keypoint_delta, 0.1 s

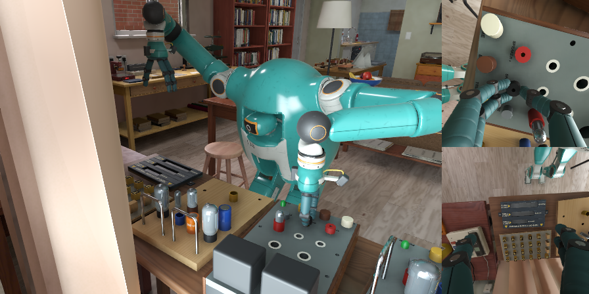R -218 199 1118, 0 100 0, 75 0 -66, 126, tips 0 -75 146, 12 74 147, -12 74 147. L 213 438 661, 5 100 4, -38 6 -92, 11, tips 0 14 144, 12 -16 146, -12 -12 146. Base. Camera 520, 0 36 93, 100 -1 0

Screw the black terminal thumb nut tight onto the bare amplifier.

R500500500 L498501505502499509509501478t500471483i500527486m500522490
